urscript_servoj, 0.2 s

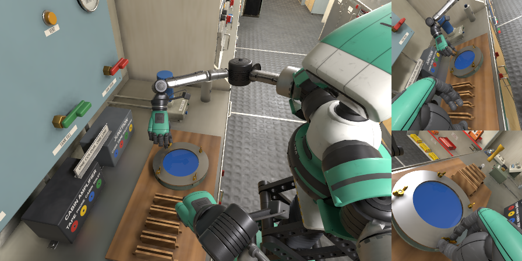R joints 86 37 -82 69 117 -76 -74, 552 -129 59, 0 0 -100, -18 98 0, 1, tips 39 36 122, 20 59 126, 6 43 74, -10 40 66, -21 39 59. L joints 83 93 -58 127 119 -71 -27, 365 254 220, 0 0 -100, -46 89 0, 25, tips 15 -27 124, 23 -67 126, 6 -68 125, -10 -40 66, -22 -39 59. Torso joints 256. Base. Camera 366 493 722, 8 -73 -68, -99 -14 4
servoj([1.4936, 0.6435, -1.4392, 1.1956, 2.0393, -1.3254, -1.2963]) # right
rq_move(253) # right
set_thumb([0.039, 0.036, 0.122]) # right
set_index([0.020, 0.059, 0.126]) # right
set_middle([0.006, 0.043, 0.074]) # right
set_ring([-0.010, 0.040, 0.066]) # right
set_little([-0.021, 0.039, 0.059]) # right
servoj([1.4517, 1.6234, -1.0178, 2.2148, 2.0706, -1.2428, -0.4792]) # left
rq_move(188) # left
set_thumb([0.015, -0.027, 0.124]) # left
set_index([0.023, -0.067, 0.126]) # left
set_middle([0.006, -0.068, 0.125]) # left
set_ring([-0.010, -0.040, 0.066]) # left
set_little([-0.022, -0.039, 0.059]) # left
set_torso([0.256])
set_base([0.000, 0.000, 0.0000])

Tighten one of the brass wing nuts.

servoj([1.4942, 0.6437, -1.4392, 1.1962, 2.0397, -1.3252, -1.2945]) # right
rq_move(223) # right
set_thumb([0.044, 0.027, 0.121]) # right
set_index([0.019, 0.065, 0.126]) # right
set_middle([0.006, 0.044, 0.074]) # right
set_index([0.024, -0.067, 0.125]) # left
set_ring([-0.010, -0.041, 0.065]) # left
set_little([-0.021, -0.039, 0.059]) # left
